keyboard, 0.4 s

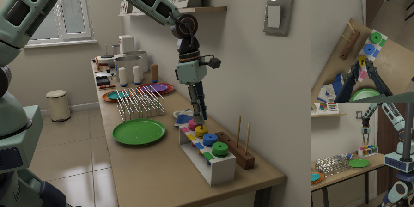R 133 312 664, 19 98 -9, -48 1 -88, 22. Base. Camera 466, -2 37 93, 100 5 0

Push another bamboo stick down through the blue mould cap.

> r8
